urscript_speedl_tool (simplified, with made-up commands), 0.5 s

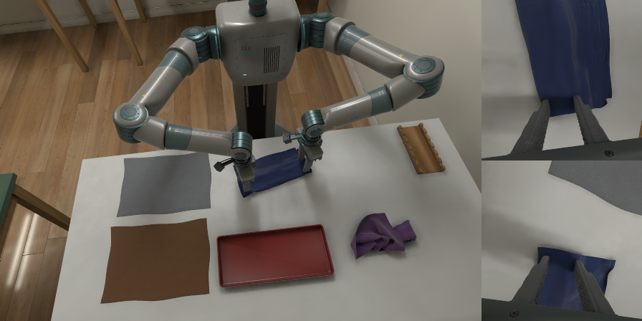R -45 1043 519, 0 100 0, -31 0 95, 46. L 191 1046 597, 0 100 0, -31 0 95, 43. Base. Camera 1934, -5 86 51, 100 6 0

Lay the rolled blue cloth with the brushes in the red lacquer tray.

right: speedl(in_tool([0.001, 0.000, 0.028, 0.01, 0.00, 0.00]), a=5)
right: rq_move(169)
left: speedl(in_tool([0.000, 0.002, 0.021, 0.00, 0.00, 0.00]), a=5)
left: rq_move(170)
set_base([0.000, 0.000, 0.000])
